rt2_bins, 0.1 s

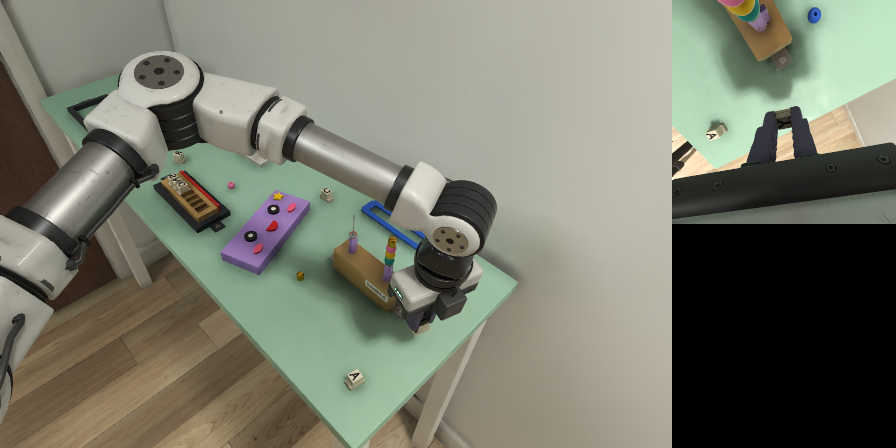R 637 -317 68, 6 7 -100, 78 -62 1, 17. Base. Camera 251 -358 629, 64 30 -71, 43 -90 1

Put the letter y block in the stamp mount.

0 129 149 131 128 129 102 255 128 128 128
